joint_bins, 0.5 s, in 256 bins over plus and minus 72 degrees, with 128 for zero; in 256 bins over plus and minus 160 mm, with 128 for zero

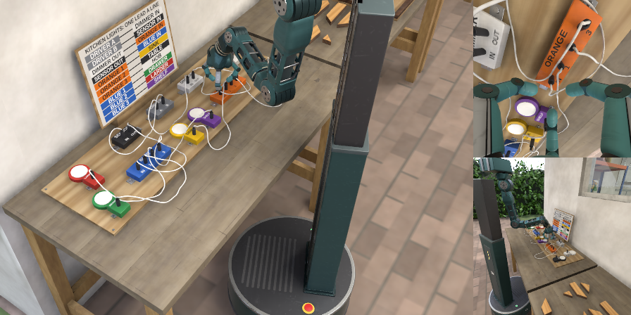R joints 52 3 104 16 -71 156, 338 -280 92, 0 1 -100, -89 46 0, 49, tips 0 -34 137, 28 16 137, -28 16 137. Torso joints 832. Base. Camera 56 1313 1346, 10 -70 -71, -99 -14 1

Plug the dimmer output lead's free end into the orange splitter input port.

134 115 171 130 98 132 81 128 128 128 128 128 128 128 128 128 128 128 128 128
